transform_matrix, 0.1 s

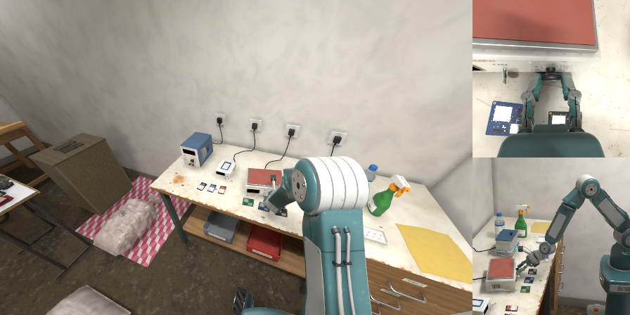R 574 118 839, 73 -7 -68, 14 -96 25, 25. Camera 25 177 1495, 76 21 -62, 26 -96 0
matrix: 0.672 0.144 0.726 0.574 0.282 -0.957 -0.072 0.118 0.685 0.253 -0.684 0.839; gripper: 0.025

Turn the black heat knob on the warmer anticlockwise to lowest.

matrix: 0.638 0.135 0.758 0.575 0.447 -0.867 -0.222 0.121 0.627 0.481 -0.613 0.841; gripper: 0.020
